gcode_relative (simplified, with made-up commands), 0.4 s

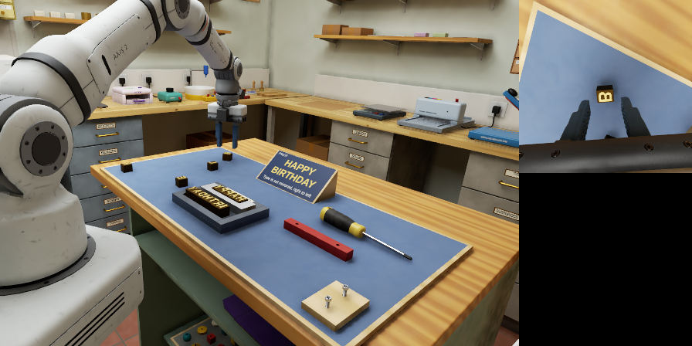R 758 8 64, 0 -1 -100, 1 -100 1, 41. Base. Camera -251 -420 360, 90 28 -33, 32 -95 5

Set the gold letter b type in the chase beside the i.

G91 G1 X0.6 Y0.3 Z-0.2
